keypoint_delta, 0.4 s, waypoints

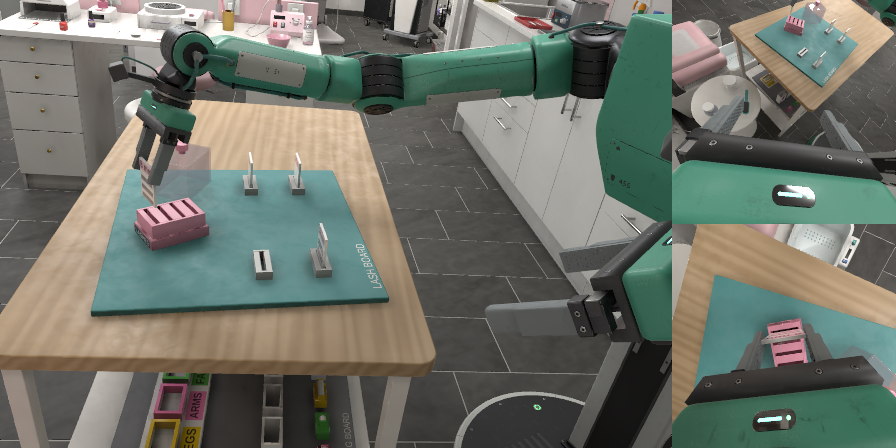R -275 429 874, -30 93 -23, -61 0 79, 55. L 196 260 380, -54 59 59, 71 -5 70, 110. Camera 573, 5 50 87, 100 -10 0

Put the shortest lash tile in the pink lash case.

R500508498496501507507501491 L500500500
